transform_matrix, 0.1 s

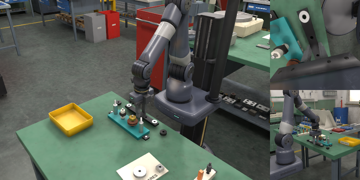R 395 42 844, 0 0 -100, -100 0 0, 26. Base. Camera 999 660 1475, -58 -64 -51, -74 67 1
matrix: -0.004 -1.000 -0.003 0.395 -1.000 0.004 0.001 0.042 -0.001 0.003 -1.000 0.844; gripper: 0.026
base: 0.000 0.000 0.000

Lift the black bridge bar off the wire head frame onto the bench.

matrix: -0.004 -1.000 0.000 0.396 -1.000 0.004 0.002 0.042 -0.002 0.000 -1.000 0.834; gripper: 0.000
